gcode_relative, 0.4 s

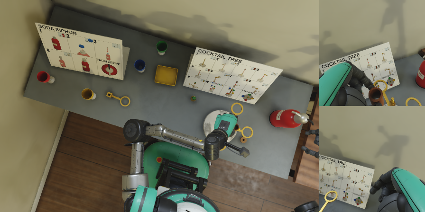R 459 -303 502, 0 49 -87, 100 1 1, 24, tips 15 19 124, 15 74 125, 6 44 74, -10 40 66, -21 39 59. L 437 -62 404, -1 -45 -89, -100 -1 1, 12, tips 15 -27 124, 15 -65 125, 6 -45 62, -10 -42 56, -22 -41 51. Base. Camera 368 242 1414, 6 1 -100, 29 -96 1

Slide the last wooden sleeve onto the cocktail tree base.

T1 G91 G1 X0.0 Y0.0 Z0.0 A0.0 B0.0 C0.0 S24.4
T2 G91 G1 X-0.4 Y-5.1 Z-0.5 A0.0 B0.0 C0.0 S0.0
